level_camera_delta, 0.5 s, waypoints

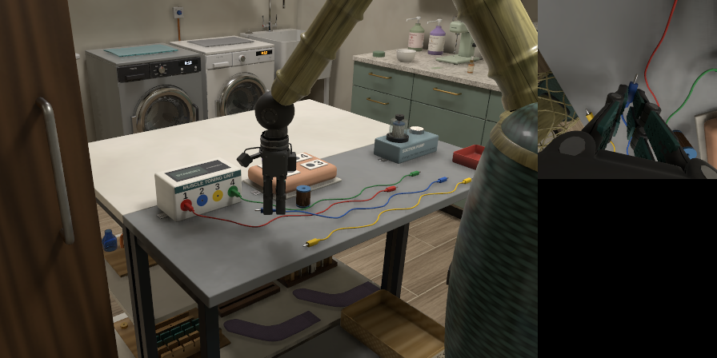R 15 544 1095, 0 100 1, -2 -1 100, 11. Base. Camera 1478, 0 40 92, 100 0 0

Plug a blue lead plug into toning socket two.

R415498514500570501489 B500500500
